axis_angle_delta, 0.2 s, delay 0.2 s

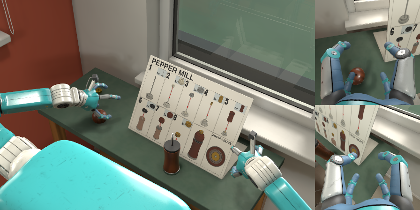R 488 -182 162, 63 43 -64, 3 -84 -54, 66, tips 0 -40 123, 40 0 123, 0 39 123, -39 0 123. L 514 385 113, 78 -23 -58, 19 -80 57, 100, tips 0 57 123, 57 0 123, 0 -56 124, -57 0 123. Camera -353 -406 1121, 63 41 -66, 54 -84 0

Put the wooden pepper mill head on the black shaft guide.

right position: 0.0 0.0 0.0; gripper: 6.6; thumb: 0.0 0.0 0.0; index: 0.0 0.0 0.0; middle: 0.0 0.0 0.0; ring: 0.0 0.0 0.0
left position: 1.0 4.1 -1.6; rotation: -0.02 -0.06 1.00 7.4; gripper: 10.0; thumb: 0.0 0.0 0.0; index: -0.1 0.0 0.1; middle: 0.0 0.0 0.0; ring: 0.0 0.0 0.0
